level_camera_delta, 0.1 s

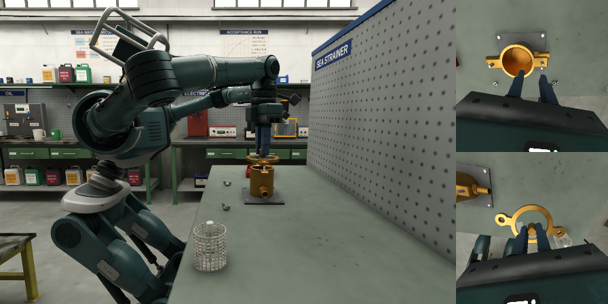R 92 98 643, 0 100 -1, 37 -1 -93, 17. L 115 140 855, 1 100 1, -27 1 -96, 31. Base. Camera 315, 0 16 99, 100 0 0

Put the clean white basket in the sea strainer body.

R500499499500500500492 L500500499500500500500 B501497466
